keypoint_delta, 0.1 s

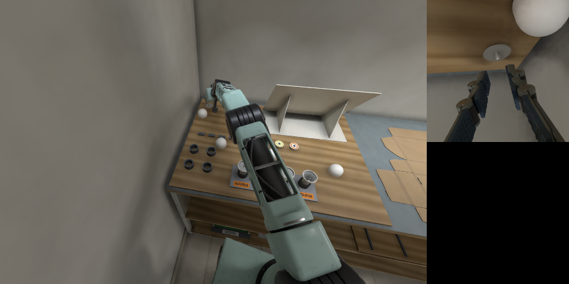R -15 626 854, -18 71 68, -97 0 -25, 29. Base. Camera 693, 0 77 64, 100 0 0

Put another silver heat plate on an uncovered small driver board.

R498505505500496504500496505 B500500500
